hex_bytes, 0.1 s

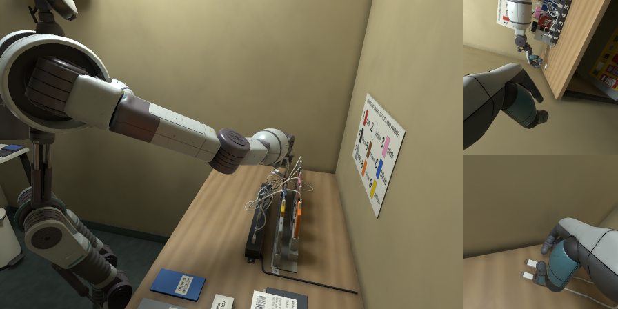R 272 678 1262, -21 95 22, 76 2 65, 8, tips 24 38 133, 26 79 135, 8 54 93. L -264 558 1343, 39 76 52, -89 17 42, 10, tips 21 -37 153, 23 -80 154, 9 -55 92. Base. Camera 718, 1 44 90, 100 -2 0

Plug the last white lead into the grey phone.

7FD803807800800800EDD800800800800800800800800800800800800800800800E99800800800800800800800800800800800800
